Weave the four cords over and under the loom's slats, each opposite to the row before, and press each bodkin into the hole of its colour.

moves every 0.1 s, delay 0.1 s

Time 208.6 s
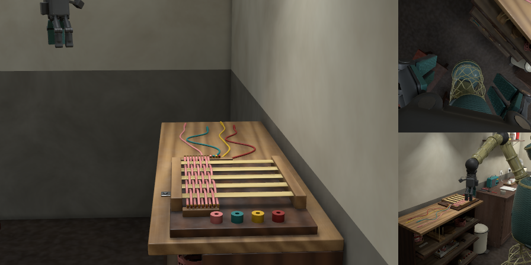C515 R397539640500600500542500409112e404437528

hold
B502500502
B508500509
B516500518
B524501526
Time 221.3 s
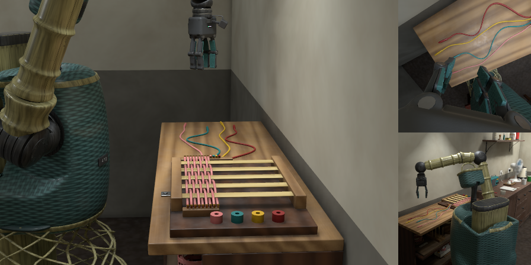C515 R505557659502600497431500428042e431478567

R479544521499532499500e508501520
R481544519498532500500e506501525
R482543519498531500500e498498535
R485537516499526500500e493496535
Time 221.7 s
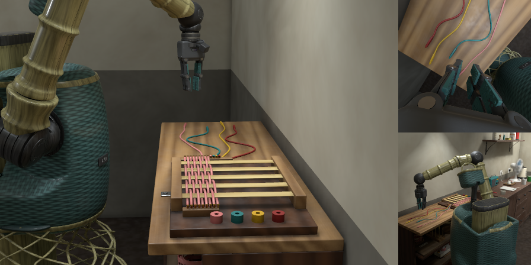C515 R496576668502600493405500469022e433478577

R489529510499519500500e493497528
R494520505500513500500e496499519
R497513503500508500500e497499511
R498505502e499499505
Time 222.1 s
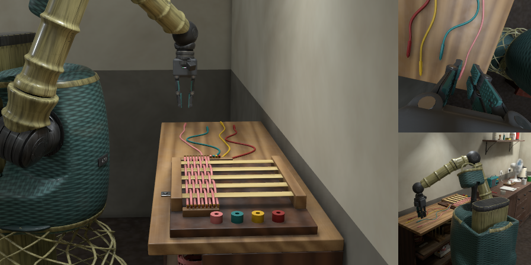C515 R491590673499600491400499501022e430477590

R499501500500501500500e500500501
hold
hold
hold
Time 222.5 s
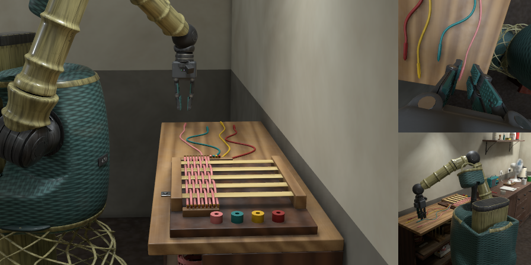C515 R490591674499600491400500504022e430477592

R500507497498500500497
R499517494495501500497
R498526492493502500500e503503520
R498531490492502500500e505505522
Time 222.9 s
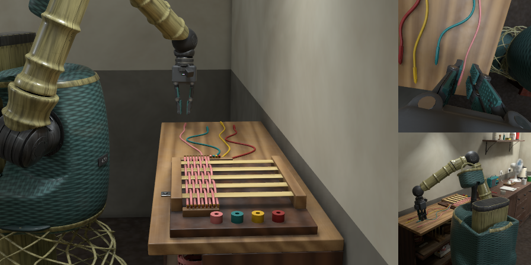C515 R490596672499599486400500505019e430477594

R499527492495501500500
R499519496497500500500
R499510498
hold
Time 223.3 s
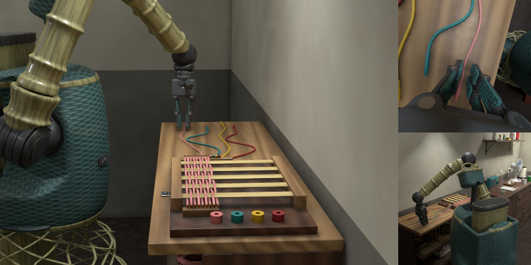C515 R489607669499598479400500506019e432479602

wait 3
R500501500
R500502500
hold
hold
R500503500500500500491
R500503500500500500491
R500503500500500500491
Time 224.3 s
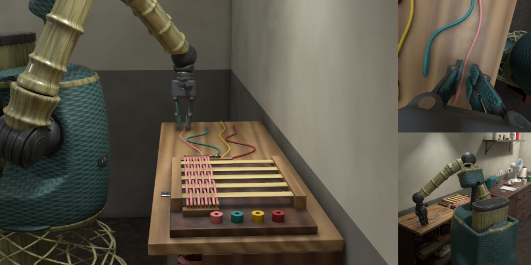C515 R489607669499598480400500506019e432479603

hold
hold
R501502500499500500490
hold
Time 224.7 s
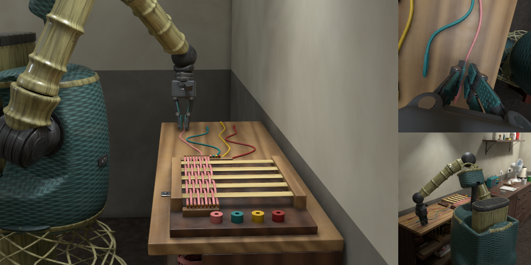C515 R489607669499598480400500506010e432479603

hold
R500496500
R500487501e496497494
R499484501
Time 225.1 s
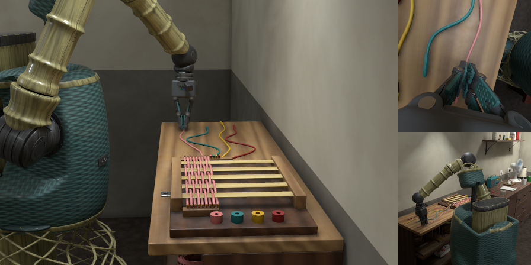C515 R489607669499598479400500506004e432479603

R499491500
hold
hold
hold
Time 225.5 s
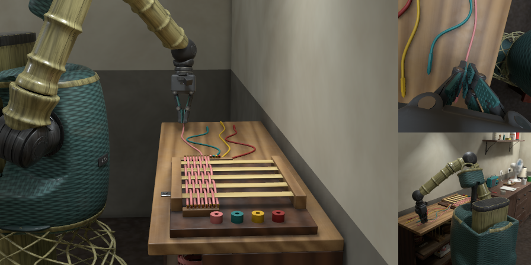C515 R489603669499598479400500506004e431478601

R500500500
hold
hold
hold
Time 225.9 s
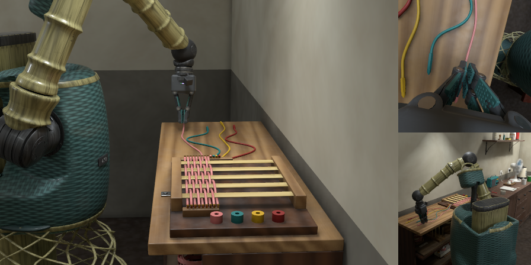C515 R489603669499598479400500506004e431478601

hold
R501490496500492500500
R502480491499483500500
R503474482499474500500e508500456
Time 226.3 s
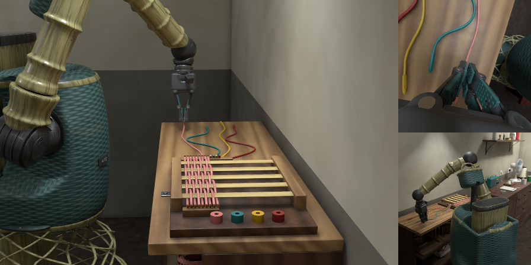C515 R490600668501598479400500497004e430478599

R505474476498467500500e518505438
R506479470498465500500e513506439
R505483468498465499500e504506443
R504487467498465499500e501508443
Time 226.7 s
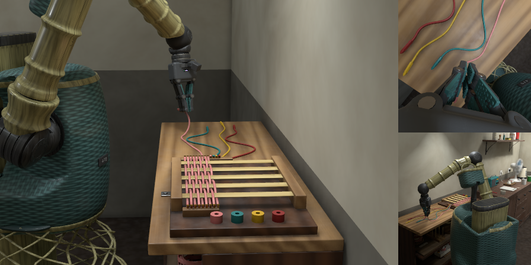C515 R492590657512597480413500450004e435479576

R505491464499465499500e501511440
R504494462499465499500e501515437
R503496462499465498500e499520435
R503497462499465498500e498526433
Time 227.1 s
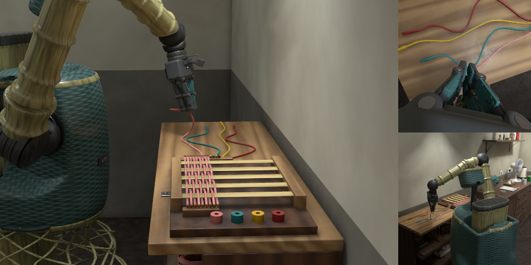C515 R494586641523597488452500412004e436484549

R503498461499465498500e497532432
R503499460499465498500e493534433
R503499461499465498500e488534438
R504499463500464499500
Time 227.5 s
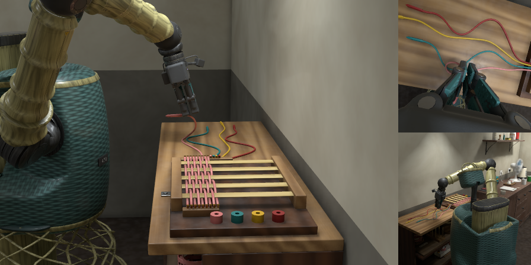C515 R495585623529596502505501400004e434498519

R506500463500464499500
R508500462500465499500e491551446
R509500463500465498500e492552451
R512501464500465498500e494550459
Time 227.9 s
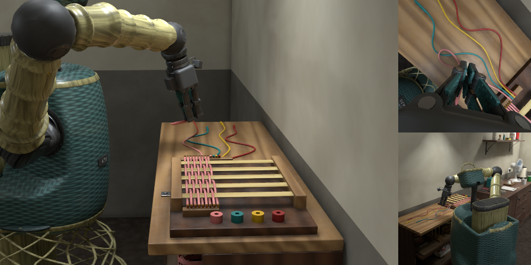C515 R498585607525595518556501417004e429518493

R514501464501464499500
R517502464501464500500
R520503463501465499500e502539480
R522505460501466498500e502538482
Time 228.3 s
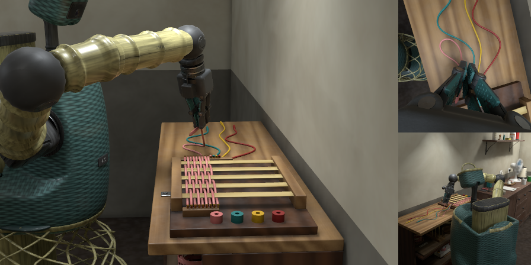C515 R505586590513594530591501459004e427539477

R521507456502469499500e501535485
R517508455503476499500e496530486
R514510458504484499500e491525487
R509509465504491499500e490519490
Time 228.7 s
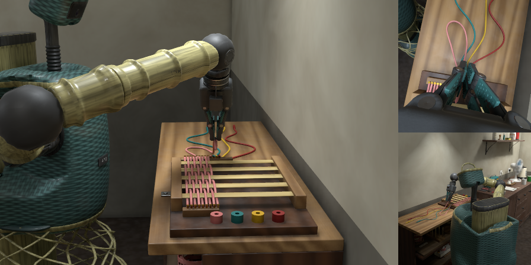C515 R514589571500593538600500499004e427554469

R505508472503496500500e490514492
R503505482e492509494
R502503489501500500500
R501502495
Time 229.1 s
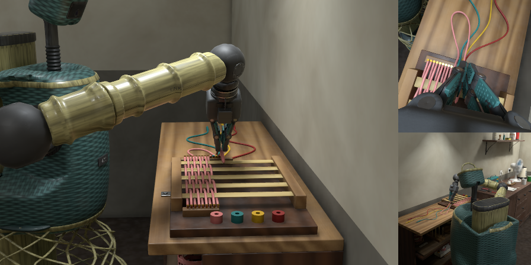C515 R516592560498591542600500505004e423561465

hold
hold
hold
hold
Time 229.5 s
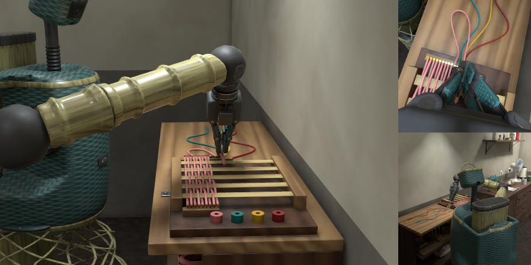C515 R516592559498591542600500505004e422562465

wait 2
R500499501
hold
R501499501
hold
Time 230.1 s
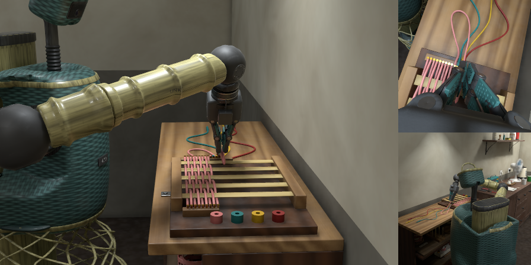C515 R516592559498591542600500505004e422562465

R500500501
hold
hold
hold
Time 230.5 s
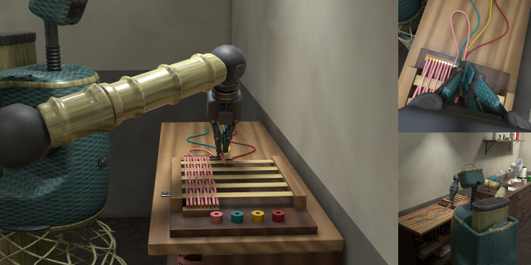C515 R516592559498591542600500505004e422562465

hold
R500500498504500500500
R499500496508500500500
R499501495510500500500
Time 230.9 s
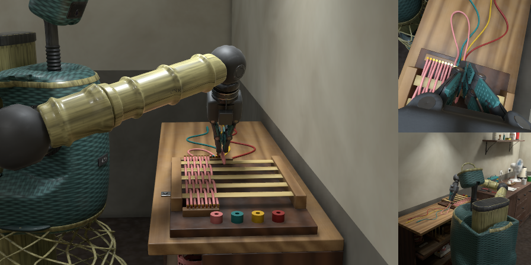C515 R516592559498590544600500505004e421563465

R500501496510500500500
R500500497509500500500
R500498497509500500500
R500497496510500501500
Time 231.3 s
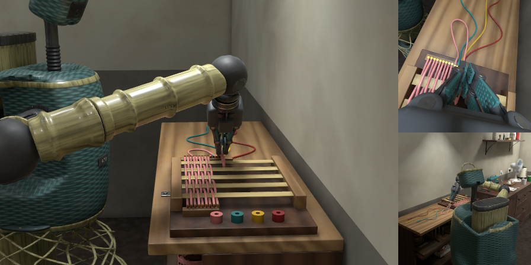C515 R516593557498582557600500505004e417568462

R500498496511500501500
R500498493514500500500
R500498490515500500500
R501501488510500500500
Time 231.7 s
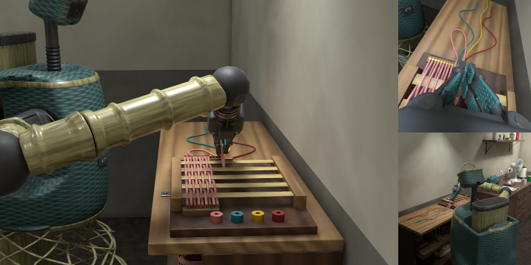C515 R516592554497571570600500505004e413574459

R501504488503500500500e494510497
R500505490495500500500
R500506491490500500500
R500507492486500500500
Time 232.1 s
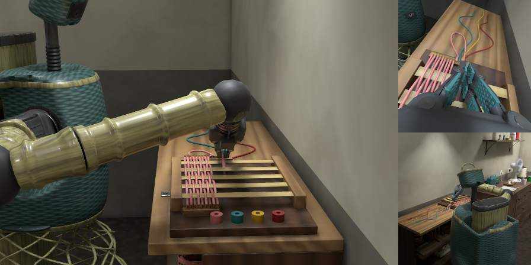C515 R517593549497566575600500505004e410578458

R501508492484500500500
R501508492483500500500
R500508493484500499500
R500505495489500499500
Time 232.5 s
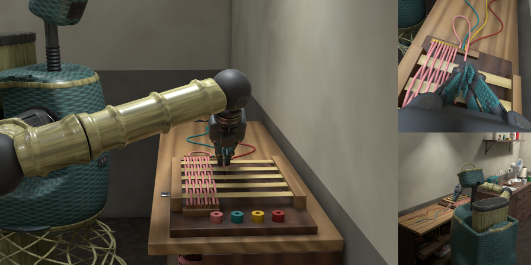C515 R517597545497581558600500505004e412572460

hold
hold
hold
hold
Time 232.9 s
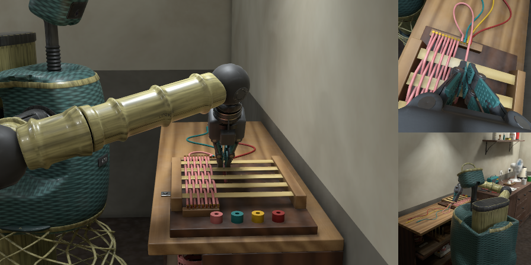C515 R517598543498587550600500505004e413570460

R500499501500500500512
hold
hold
hold
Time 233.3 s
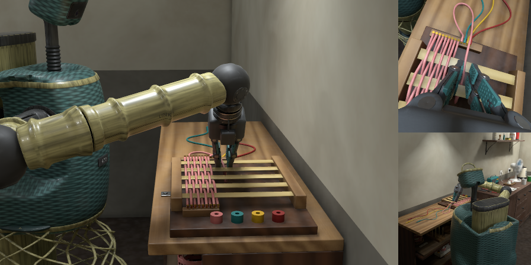C515 R517598544498587550600500505017e413570460

R500495499501500500500
R500487498
R500486487501499500500e498502499
R501493469502499500500
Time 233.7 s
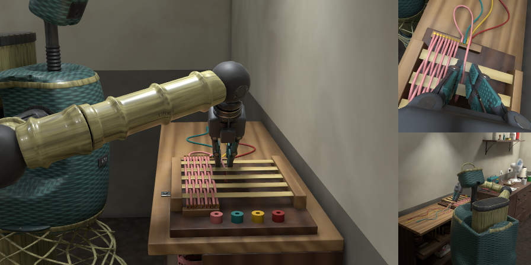C515 R517595543498586551600500505016e413569460

R501500467
R500500483
R501499499500500500500
hold
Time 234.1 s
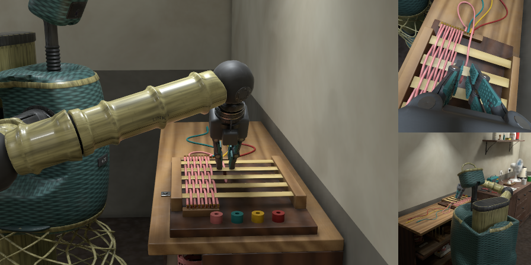C515 R517594532497585553600500505017e410571459

R500500501
hold
hold
hold
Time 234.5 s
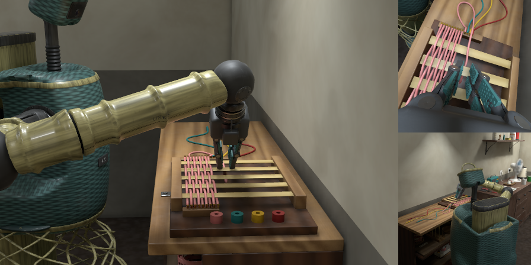C515 R517594532497585553600500505016e410571459

R500506497
R500513495499500500500
R500514496
R500510499
